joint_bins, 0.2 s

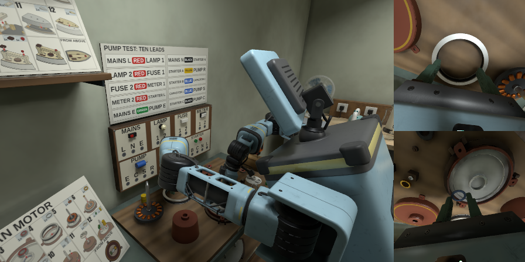R joints 123 26 -101 119 -103 71 -124, 437 -35 75, 20 16 -97, -64 77 0, 33. L joints 121 10 -104 60 -80 80 -116, 619 69 66, -1 -1 -100, -26 97 0, 85. Torso joints 398. Base. Camera -31 664 651, 63 -70 -33, -74 -67 1

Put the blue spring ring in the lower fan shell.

125 113 128 131 124 127 132 71 128 128 128 128 128 128 128 197 128 128 128 128
